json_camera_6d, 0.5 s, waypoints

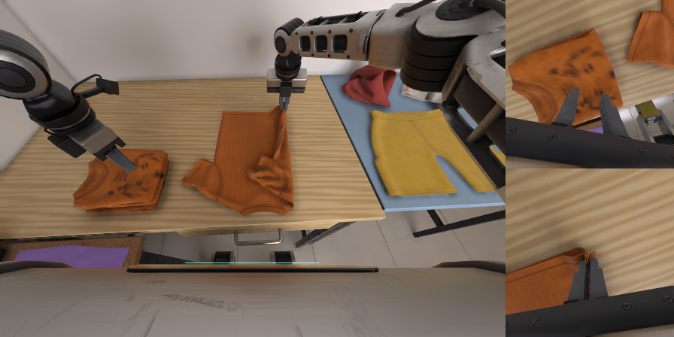R 107 -217 583, 9 42 90, 99 6 -13, 4. L -294 -15 381, 0 53 85, 84 46 -28, 32. Base. Head 0 58. Camera 1232, 0 -53 -85
{"right": {"position": [0.107, -0.217, 0.583], "rotation": [0.114, -0.904, 0.413, 0.989, 0.064, -0.132], "gripper": 0.004}, "left": {"position": [-0.294, -0.015, 0.381], "rotation": [0.539, -0.715, 0.445, 0.842, 0.459, -0.283], "gripper": 0.032}, "base": [0.000, 0.000, 0.000], "head": [0.000, 1.013]}

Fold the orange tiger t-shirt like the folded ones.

{"right": {"position": [0.089, -0.216, 0.592], "rotation": [0.016, -0.935, 0.353, 0.968, -0.074, -0.240], "gripper": 0.006}, "left": {"position": [-0.294, -0.015, 0.381], "rotation": [0.535, -0.717, 0.446, 0.845, 0.455, -0.281], "gripper": 0.032}, "base": [-0.001, 0.000, 0.000], "head": [0.000, 1.014]}
